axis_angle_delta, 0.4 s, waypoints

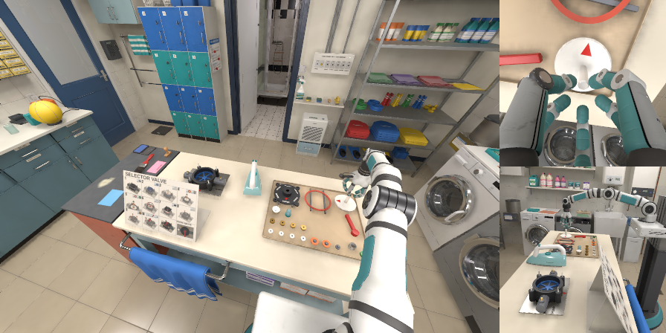R 780 -179 117, 0 0 -100, 74 -67 0, 36, tips 0 -26 147, 25 -8 146, 15 21 147, -15 21 146, -24 -8 146. Base. Head 15 41. Camera 25 208 861, 72 20 -66, 26 -97 0

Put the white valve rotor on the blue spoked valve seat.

position: 0.2 0.2 -4.3; gripper: 3.6; thumb: 0.0 0.0 0.0; index: -0.1 0.0 0.0; middle: 0.0 0.0 0.0; ring: 0.0 0.0 0.0; little: 0.0 0.0 0.0
base: 0.0 0.0 0.0
